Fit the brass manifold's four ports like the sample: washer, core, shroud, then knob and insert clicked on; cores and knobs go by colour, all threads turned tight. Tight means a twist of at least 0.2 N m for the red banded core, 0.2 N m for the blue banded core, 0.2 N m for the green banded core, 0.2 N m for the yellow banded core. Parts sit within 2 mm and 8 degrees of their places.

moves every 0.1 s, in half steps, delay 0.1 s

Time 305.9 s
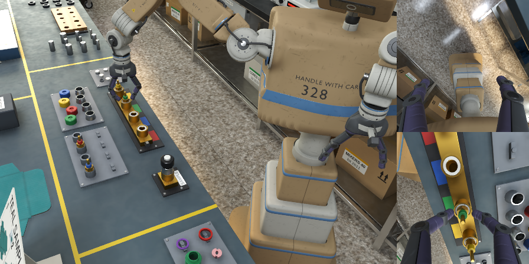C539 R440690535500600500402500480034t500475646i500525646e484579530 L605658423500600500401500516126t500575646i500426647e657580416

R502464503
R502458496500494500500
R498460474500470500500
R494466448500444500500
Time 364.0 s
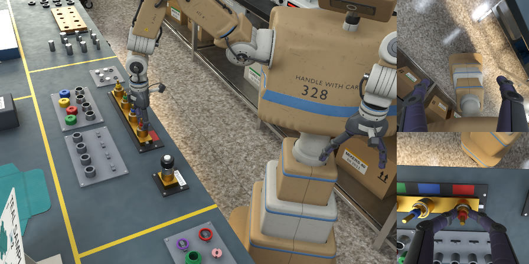C539 R460691496500600501532501405017t500483646i500516646e484568491 L605658422500600500401500515126t500575646i500426647e657580416

R500496500500614500500t500512495i500485493
R500496500500616500500e497500517
R501496502500616503500
R501496502500614503500
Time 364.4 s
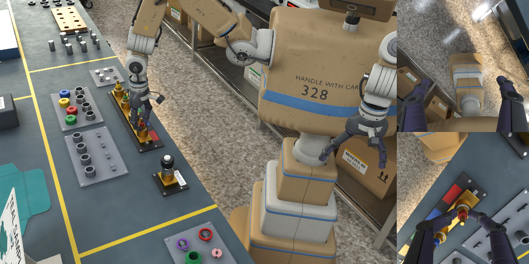C539 R460691495500600501439501421017t500483645i500516646e483568496 L605658422500600500401500515126t500575646i500426647e657580416

R501496502498614501500e497502517
R501494502500608500500
R501494502500568500500
hold
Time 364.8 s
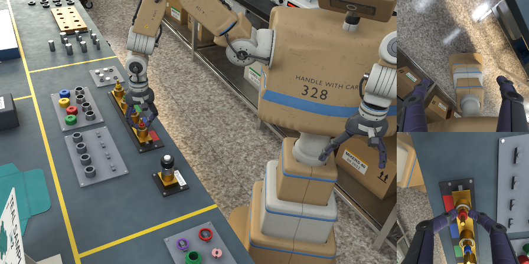C539 R459691495500600501402500478017t500483645i500516646e483568499 L605658423500600500401500516126t500575646i500426647e657580416

Rt500510496i500487495
Rt500506498i500493498
Rt500504498i500495498
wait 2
R501494502t500506499i500493498
hold
R502494503
hold
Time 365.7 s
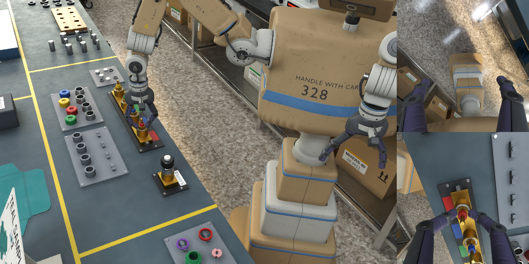C539 R459691495500600500402500482018t500482646i500517646e483568499 L605658423500600500401500516126t500575646i500426647e657580416

hold
Rt500503499i500497499
Rt500499500i500499500
R501496502500496500500t500498500i500502500
R501496502500488500500t500496500i500504500
R504496502500454500500t500496500i500505500
R504496502500418500500
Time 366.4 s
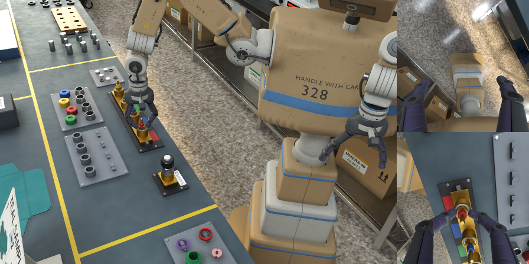C539 R459690495500600500402500478022t500480646i500519647e483568499 L605658423500600500401500516126t500575646i500426647e657580416

R504496502500400500500e499502478
R502498503500394500500
R502498503500392500500
R502496503500392500500e500502480
